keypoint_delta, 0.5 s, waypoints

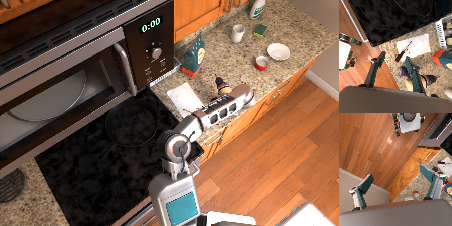R 681 746 311, 0 100 0, -99 0 13, 144. L 192 1039 526, -31 93 17, -4 -19 98, 67. Camera 1276, -1 89 46, 100 1 0

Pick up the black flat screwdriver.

R500500500504500499495500501 L522632543533498513461486550
